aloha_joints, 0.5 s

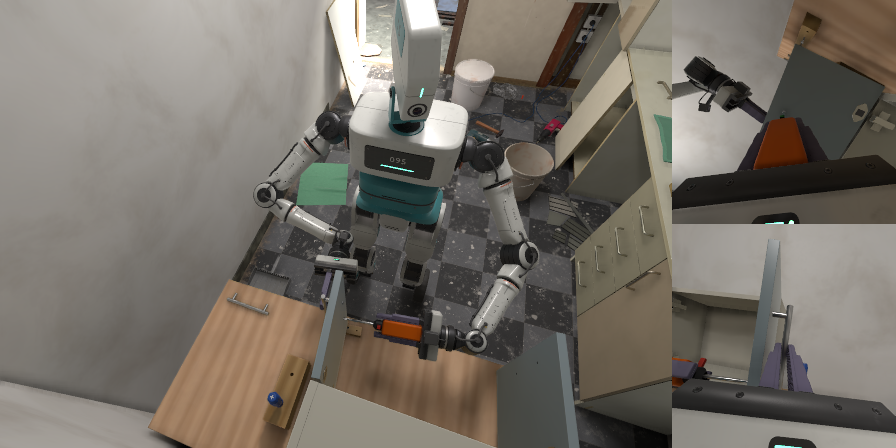R joints 54 36 -95 112 -57 -77 -73, 568 -87 259, 95 14 27, 15 -99 0, 11. L joints 44 35 -49 67 -33 63 114, 558 65 197, 13 -99 1, 85 11 -52, 42. Torso joints 397. Base. Camera 877 104 1187, -51 -23 -83, -32 94 -6
[0.765, 0.616, -0.863, 1.164, -0.574, 1.096, 1.992, 0.33, 0.942, 0.633, -1.655, 1.954, -0.990, -1.341, -1.281, 0.09, 0.397, 0.000, 0.000, 0.000]

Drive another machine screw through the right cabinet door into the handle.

[0.765, 0.602, -0.835, 1.155, -0.609, 1.121, 1.991, 0.25, 0.962, 0.639, -1.674, 1.960, -0.980, -1.328, -1.272, 0.00, 0.396, 0.000, 0.000, 0.000]
